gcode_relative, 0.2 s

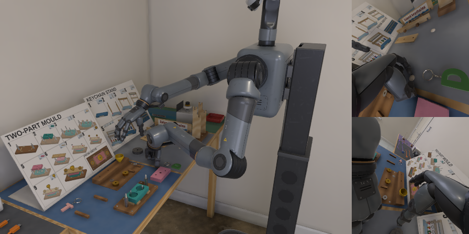R 564 198 130, 5 13 -99, 32 94 14, 96, tips 17 -13 122, 29 106 123, 6 107 125, -18 107 121. L 455 172 0, 0 0 -100, -70 71 0, 9, tips 17 -28 107, 26 -64 109, 6 -44 74, -13 -40 67. Camera -160 1156 682, 43 -83 -36, -89 -46 1

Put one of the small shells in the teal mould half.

T2 G91 G1 X0.0 Y0.0 Z0.0 A0.0 B0.0 C0.0 S6.4
T2 M100 (thumb) -0.1 -3.2 0.0
T2 M100 (index) -0.2 3.6 0.1
